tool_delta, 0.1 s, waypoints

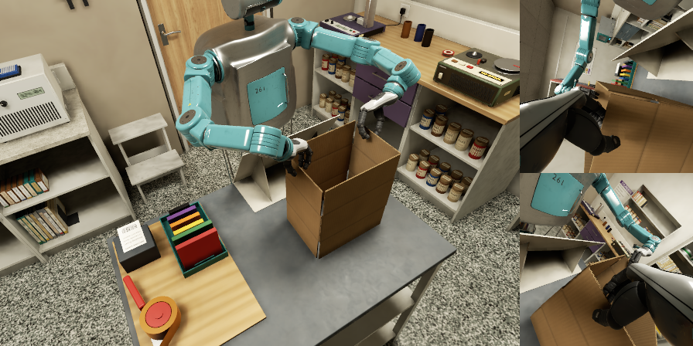R 66 656 699, 15 99 4, 66 -13 74, 23, tips 15 27 124, 21 66 126, 4 66 125. L 311 658 841, -7 83 -56, 95 22 21, 23, tips 15 -28 125, 22 -66 125, 4 -66 125. Base. Camera 972, -5 69 72, 100 7 0

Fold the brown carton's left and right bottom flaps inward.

R501498443496498503501t500500501i501500500m500500500 L499498442498502505501t500500499i500500500m500500500 B500500500
